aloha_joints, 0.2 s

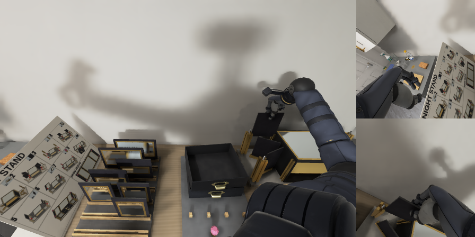R joints -35 62 70 80 52 -76 8, 278 -805 264, -1 -4 -100, 64 -77 3, 1, tips 15 38 124, 24 52 126, 7 54 124, -10 43 56, -22 42 51. L joints 101 25 -89 73 64 -76 56, 703 126 378, 5 2 -100, -99 -10 -6, 17, tips 15 -31 125, 24 -63 126, 6 -63 126, -10 -40 66, -22 -39 59. Torso joints 760. Base. Head -43 35. Camera 115 -60 689, 60 -56 -57, -68 -73 0
[1.761, 0.433, -1.546, 1.280, 1.122, -1.326, 0.986, 0.18, 0.015, -0.031, 0.125, 0.024, -0.063, 0.126, 0.006, -0.063, 0.126, -0.010, -0.040, 0.066, -0.022, -0.039, 0.059, -0.619, 1.074, 1.225, 1.390, 0.902, -1.319, 0.143, 0.01, 0.015, 0.038, 0.124, 0.024, 0.052, 0.126, 0.007, 0.054, 0.124, -0.010, 0.043, 0.056, -0.022, 0.042, 0.051, 0.760, 0.000, 0.000, 0.000, -0.751, 0.610]

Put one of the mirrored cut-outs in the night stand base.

[1.761, 0.433, -1.546, 1.280, 1.122, -1.326, 0.986, 0.18, 0.015, -0.031, 0.125, 0.024, -0.063, 0.126, 0.006, -0.064, 0.126, -0.010, -0.040, 0.066, -0.022, -0.039, 0.060, -0.610, 1.059, 1.193, 1.380, 0.899, -1.290, 0.146, 0.00, 0.017, 0.047, 0.122, 0.023, 0.046, 0.124, 0.006, 0.050, 0.122, -0.010, 0.042, 0.056, -0.022, 0.042, 0.051, 0.760, 0.000, 0.000, 0.000, -0.750, 0.610]
